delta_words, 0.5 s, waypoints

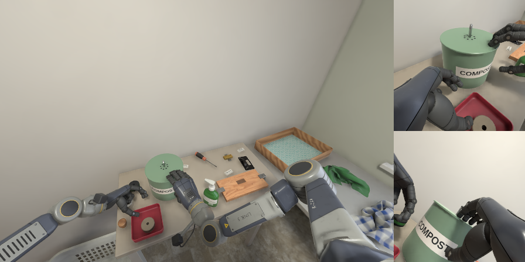R -96 544 384, -47 59 66, -34 -81 47, 62, tips 15 8 125, 21 85 126, 4 85 125, -12 86 122, -27 88 109. L -223 590 333, 63 77 -4, -9 3 -100, 59, tips 15 -9 124, 24 -84 125, 6 -83 125, -10 -40 66, -21 -39 59. Base. Camera 660, 0 58 82, 100 0 0

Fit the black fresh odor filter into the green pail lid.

R down 10 near 1 tipnear 2 tipright 1 close 15t500500500i500493500m500484498r500499500l500500500 L left 32 down 3 away 47 tipnear 2 ccw 19 tipright 3t500499500i500500500m500500500r500500500l500500500 B500500500
